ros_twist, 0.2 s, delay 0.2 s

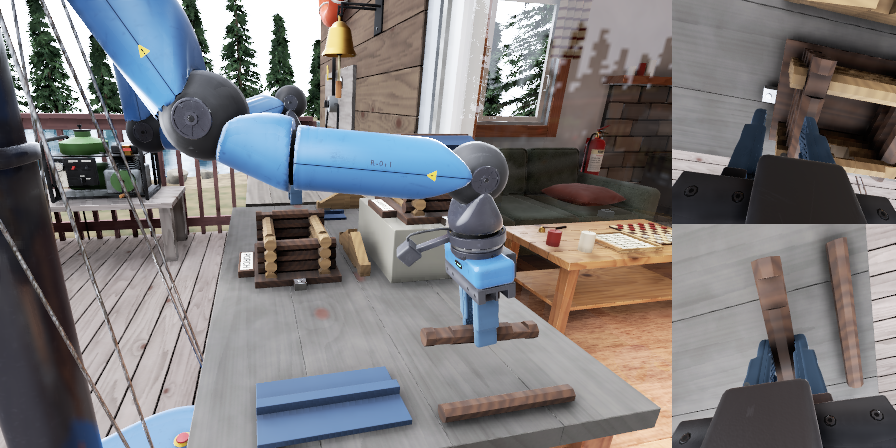R 609 -318 65, 18 -1 -98, -7 -100 0, 22. L 407 189 137, 3 0 -100, 0 -100 0, 36. Base. Camera 314 -714 362, 20 93 -31, 98 -21 2

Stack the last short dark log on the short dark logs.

right_twist: {linear: {x: -0.127, y: 0.200, z: 0.073}, angular: {x: 0.00, y: -0.02, z: 0.01}}
right_gripper: {position: 0.000}
left_twist: {linear: {x: 0.119, y: 0.218, z: -0.004}, angular: {x: -0.01, y: -0.31, z: 0.00}}
left_gripper: {position: 0.036}
cmd_vel: {linear: {x: 0.000, y: 0.000}, angular: {z: 0.00}}
